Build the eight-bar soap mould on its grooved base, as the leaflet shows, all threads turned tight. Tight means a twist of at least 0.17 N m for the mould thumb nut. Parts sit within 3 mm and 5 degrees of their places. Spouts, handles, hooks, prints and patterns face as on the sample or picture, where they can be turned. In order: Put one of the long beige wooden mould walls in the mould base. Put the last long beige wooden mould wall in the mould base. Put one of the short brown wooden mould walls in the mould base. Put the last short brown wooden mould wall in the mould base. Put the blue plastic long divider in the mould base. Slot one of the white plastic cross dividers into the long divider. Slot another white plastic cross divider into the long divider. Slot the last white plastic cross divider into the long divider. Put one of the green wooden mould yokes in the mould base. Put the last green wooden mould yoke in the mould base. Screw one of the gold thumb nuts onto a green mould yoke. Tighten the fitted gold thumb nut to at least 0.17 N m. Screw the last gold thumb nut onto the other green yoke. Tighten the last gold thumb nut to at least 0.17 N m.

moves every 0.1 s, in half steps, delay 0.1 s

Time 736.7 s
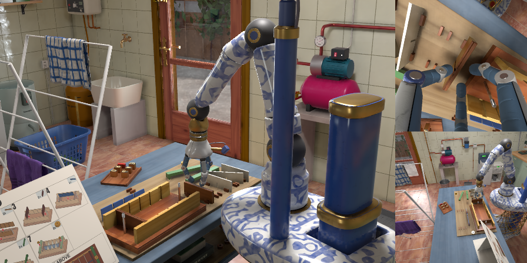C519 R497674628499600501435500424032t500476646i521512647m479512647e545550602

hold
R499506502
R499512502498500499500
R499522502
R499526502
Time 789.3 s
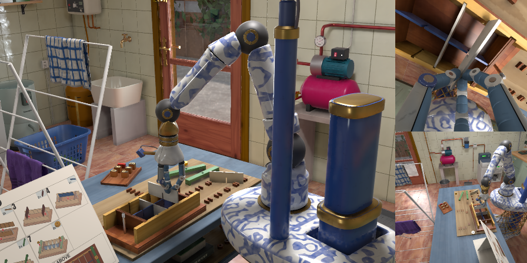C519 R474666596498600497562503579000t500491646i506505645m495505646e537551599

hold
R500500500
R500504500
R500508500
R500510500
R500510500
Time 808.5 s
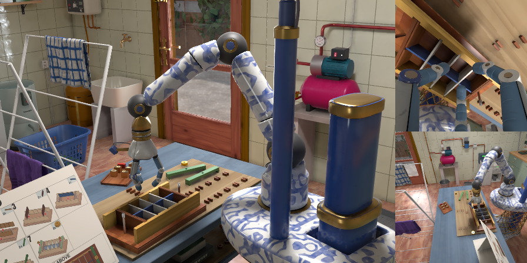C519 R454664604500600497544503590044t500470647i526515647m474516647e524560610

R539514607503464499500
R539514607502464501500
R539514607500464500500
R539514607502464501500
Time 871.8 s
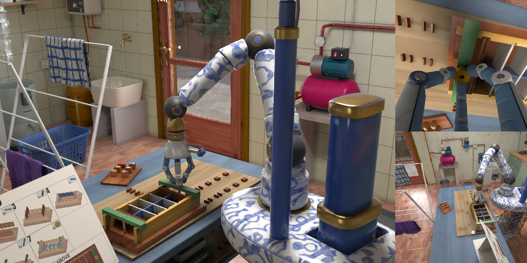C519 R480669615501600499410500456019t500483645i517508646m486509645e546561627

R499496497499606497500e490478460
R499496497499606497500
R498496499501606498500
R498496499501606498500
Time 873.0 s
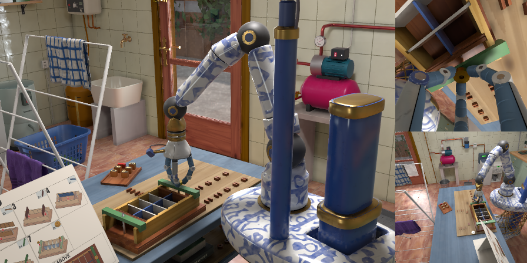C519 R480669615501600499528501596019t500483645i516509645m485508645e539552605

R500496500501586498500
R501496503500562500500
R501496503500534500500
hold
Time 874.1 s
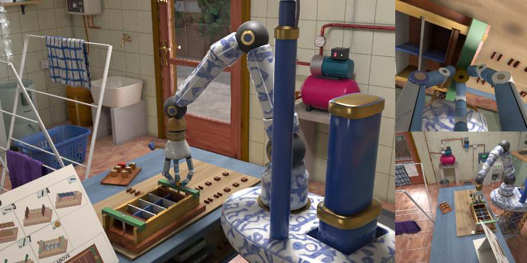C519 R480669615500600498576501565022t500481646i517509646m484508646e538551602

Rt500499499i501501499m499501499
Rt500499499
Ri501501500m499501500
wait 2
R500500500500496500500
R500500500500478500500i499500500
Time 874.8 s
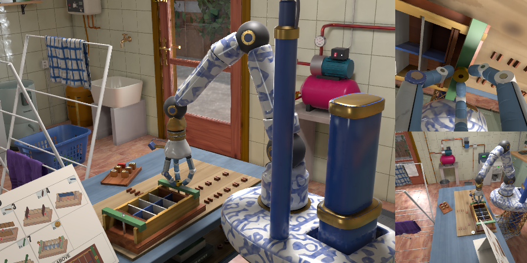C519 R480669615500600498576501565027t500478645i519511646m482510646e538551602

R500500500500454500500
R500500500499426502500t500499500i501500500m498501500
R498500499499404502500t500499501
R500500500501394503500
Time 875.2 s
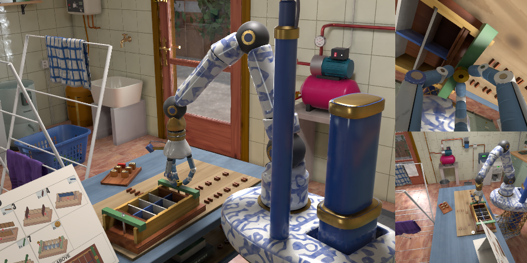C519 R480669615501600499553501585027t500478645i519511646m482510646e538552604

R500498500499390502500t500499501m499501501e511506525
R500498500499390502500i501501501
R499500502499392502500t500499500m499501501
R498500499499392502500
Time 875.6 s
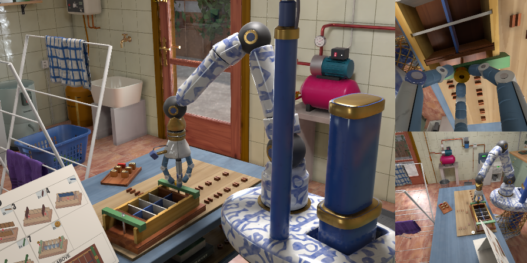C519 R480669615501600499477501597030t500477646i520511646m480511646e540553608

R498498499499390502500e511510534
R499498502499390502500
R499500502499390502500
R500500500499392502500
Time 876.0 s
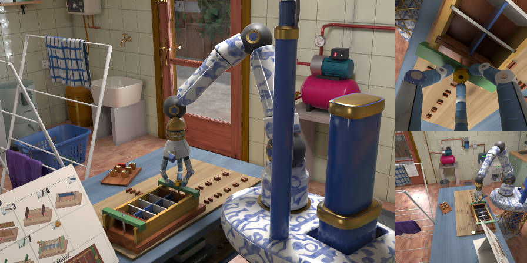C519 R480669615500600499415501552032t500476646i521512647m479512647e542555614

R500500500499392502500e514520545
R500500500499390502500
R500500500499390502500
R500500500499392502500e514530549
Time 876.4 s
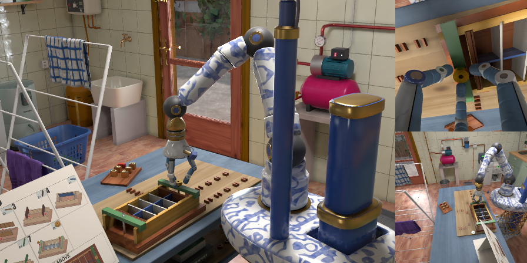C519 R480669615500600499403500476032t500476646i521512647m479512647e545558623

R500500500499392502500
R500500500501390503500
R500500500501392503500e509540549
R501500498499392502500
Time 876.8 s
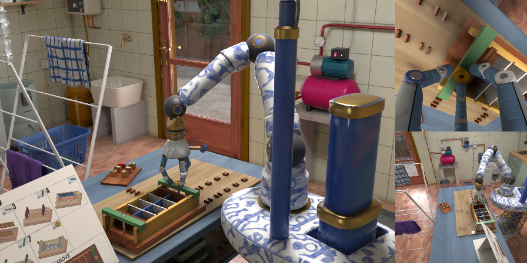C519 R479669615500600499449499414032t500476646i521512647m479512647e548565633

R500500500499396502500t500502500i497499500m503499500
R500500500500412500500t500505500i495497500m505497500
R500500500502436501500
R500500500500466500500t500505500i496497500m504498500
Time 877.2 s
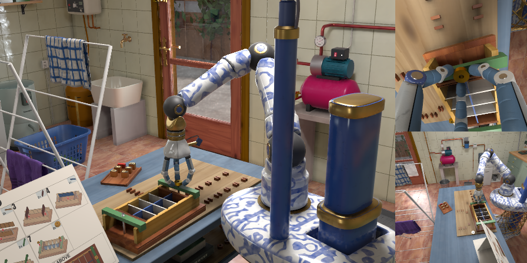C519 R480669615500600498519498402028t500478646i519511647m481511647e549573642

R501500498500488500500t500504498i493496496m506496496
Rt500509495i487492492m513493492
Ri487492492m513493492
Rt500510495i487493493m513494493
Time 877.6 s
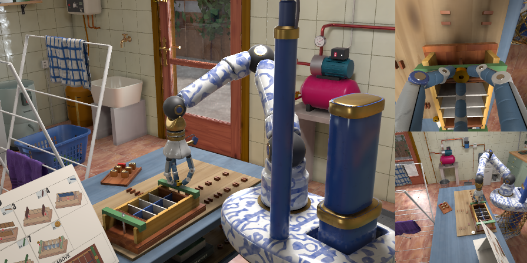C519 R480669615501600499534499406022t500481646i517510646m484508646e549575643

Rt500513494i483491491m517491491
R500498500500504500500t500514493i481490489m518490489
R500498500500516500500e501498498
R498498499500532500500
R498498499500552500500
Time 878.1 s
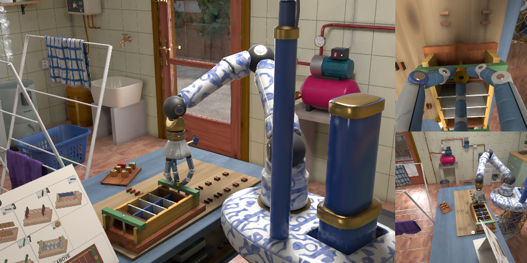C519 R480669615501600499530499404020t500482645i516509646m484509645e549574643

R500498500500564500500
R500496500500558500500t500516492i478490487m520488487
R500496500500544500500t500514493i479491489m519489489
R497498501500526500500t500513493i480492489m517489489
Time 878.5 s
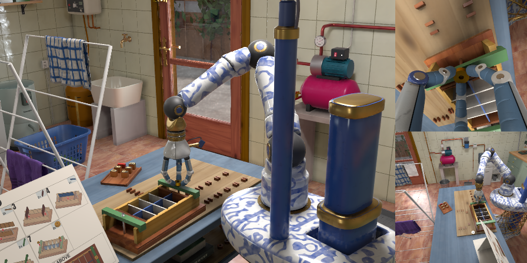C519 R480669615500600499491499400020t500482645i517508646m485509645e549570638

hold
Rt500514493i479491488m518488489
Rt500517492i476490486m521487487
R500496500500500500500t500520489i472488482m525485483
R500496500500510500500
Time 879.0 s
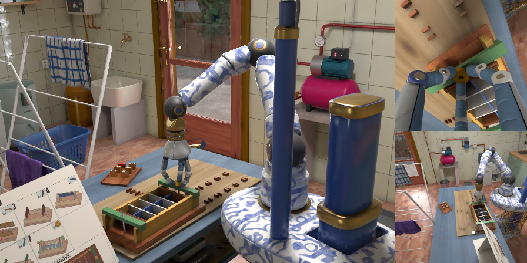C519 R480669615500600499479499402020t500482645i517508646m485509645e549568637

R498498499500524500500e498496495
R498496499501540498500
R498496499501554498500
R498496499500560500500
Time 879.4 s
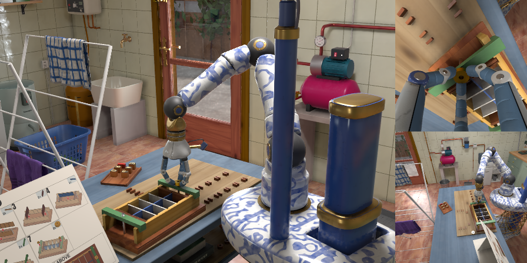C519 R480669615500600499464499407019t500483645i517508646m485509645e548567635

R500496500500560500500i472489482m524484483
R500496500500560500500
R500496500501560498500i471490482m523483483
R500496500500560500500e494486478
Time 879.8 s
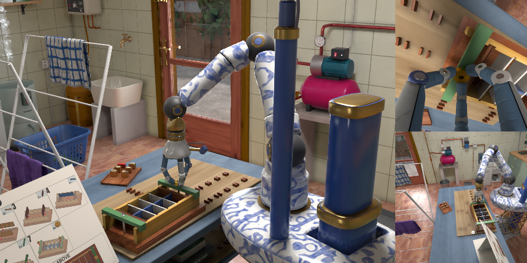C519 R480669615500600499428499431019t500482645i517507646m486509645e547562629

R500496500500560500500
R500496500500560500500i470491482m522481483
R500498500499560497500
R501498498499560497500m519479483
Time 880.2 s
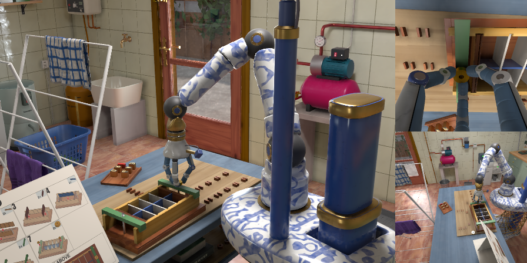C519 R479669615500600499406500467019t500482645i516509646m488511645e546559624

R501496498500558500500
R501496498500544500500
R501498498500530500500i473490483m518477484
R500498500500524500500
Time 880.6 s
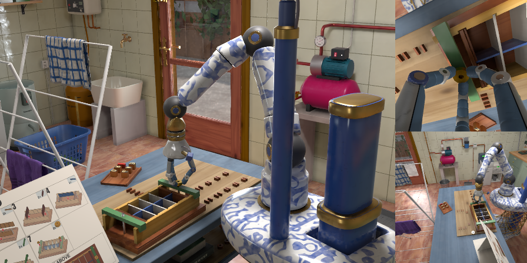C519 R480669615500600499400500505019t500482645i515509646m488512645e544557620

R500500500500494500500m517476484
hold
Ri472491483m516475484
hold
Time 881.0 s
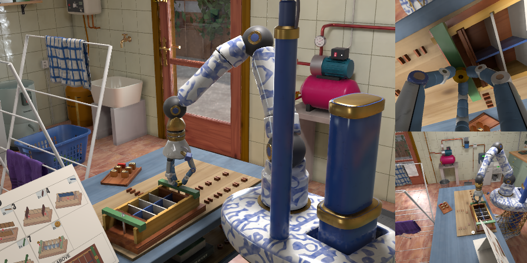C519 R480669615500600498400500506019t500482645i515509645m488511645e544557619

hold
R500498500500508500500
R500498500500516500500m516474483
R500500500500526500500
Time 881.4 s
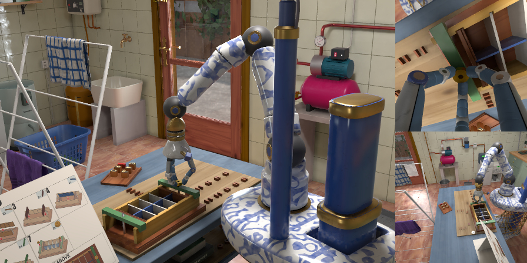C519 R479669615500600498400501509019t500481645i515509645m488511645e544557619

R503500499500532500500
R503498499500536500500
R501498498501534498500t501521488i474491484m515473483
R501500498501528498500
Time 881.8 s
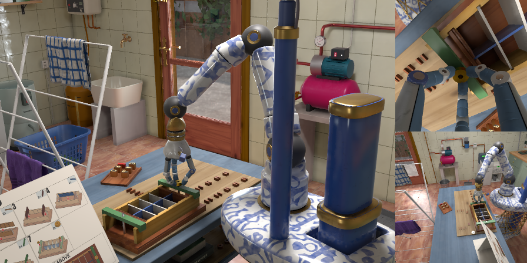C519 R480669615500600498404501530019t500481645i515508645m488511645e543556617

R501500498500520500500
R500500500500492500500t501522488i473494484m514471483
R500500500500486500500
hold
